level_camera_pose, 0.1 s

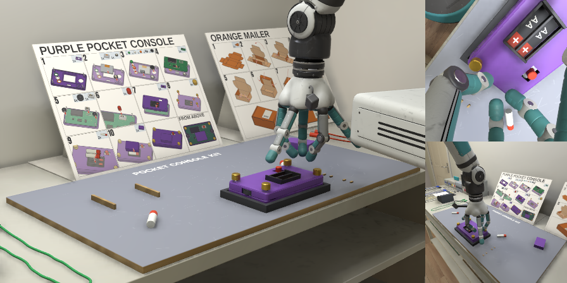R 184 340 1264, 0 100 0, -55 0 84, 22, tips 0 -19 147, 111 -36 131, 11 16 146, -11 16 147, -110 -36 131. Base. Camera 424, 1 25 97, 100 -2 0
R546585566500600500445500584022t500500500i500500500m500500500r500500500l500500500 B500500500

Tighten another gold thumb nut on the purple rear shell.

R545585567500600500414500551022i504499496m499500500l496499496
